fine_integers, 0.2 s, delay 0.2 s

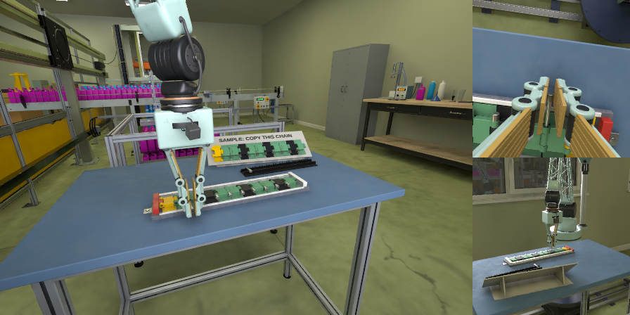R 353 -344 39, 0 0 -100, 0 100 0, 9. Camera -152 -304 324, 91 -29 -31, -31 -95 -3
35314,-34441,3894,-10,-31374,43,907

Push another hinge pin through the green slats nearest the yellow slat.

38320,-34435,3922,-2,-31485,47,37
